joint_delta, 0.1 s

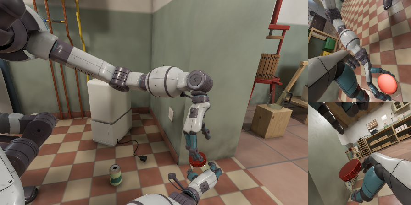R joints 80 36 -64 68 43 22 66, 930 -127 239, 36 85 -39, 91 -22 36, 81, tips 21 7 153, 30 108 155, 6 109 154. L joints 108 7 -62 71 76 -81 -96, 880 -177 418, 42 -13 -90, 73 63 25, 100, tips 21 2 154, 30 -118 154, 6 -118 154. Torso joints 8. Camera 558 -639 799, 23 90 -36, 97 -24 3

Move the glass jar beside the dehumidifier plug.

R529528471484479536541485t503547492i499469497m501482498 L559450434422510386300501t500500500m500500500
